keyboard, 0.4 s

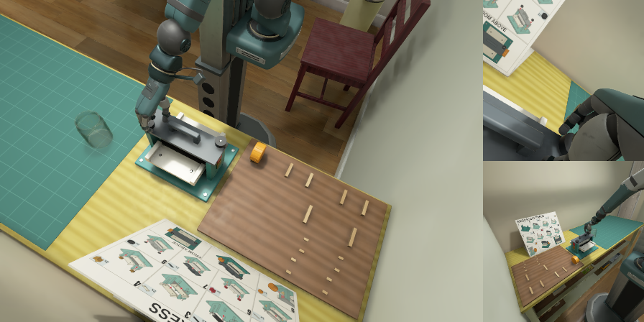R -177 637 431, -1 100 0, -65 -1 -76, 22, tips 17 22 124, 15 73 125, 6 44 74. Base. Camera 790, 8 89 45, 100 -9 0

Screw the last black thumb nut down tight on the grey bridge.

> a25 w29 e4 thumb -1 -1 0 B 0 0 0.1
